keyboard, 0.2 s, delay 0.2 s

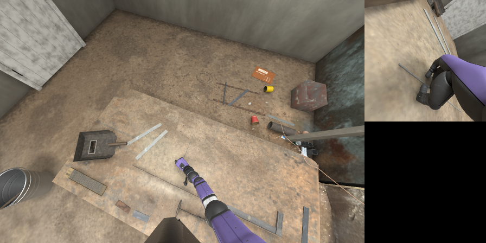R -7 1084 46, 11 96 25, -85 -4 52, 5, tips 17 31 104, 19 64 104, 6 36 87, -9 31 78, -19 33 70. Base. Camera 1081, 0 93 36, 100 0 0

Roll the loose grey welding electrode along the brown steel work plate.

> z2
